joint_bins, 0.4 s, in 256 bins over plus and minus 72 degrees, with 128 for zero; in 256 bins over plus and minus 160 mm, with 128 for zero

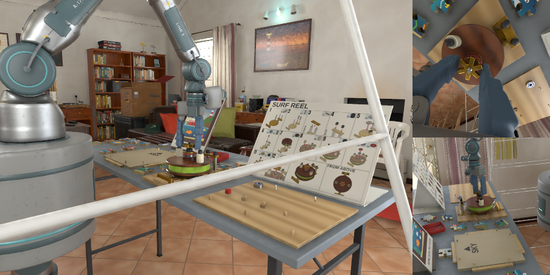R joints 7 32 117 0 31 132, 500 -59 920, -1 0 -100, 65 -76 -1, 45. Torso joints 226. Base. Camera -56 -884 1111, 58 80 -16, 81 -59 1

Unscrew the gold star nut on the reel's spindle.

125 128 127 129 128 61 99 128 128 128 128
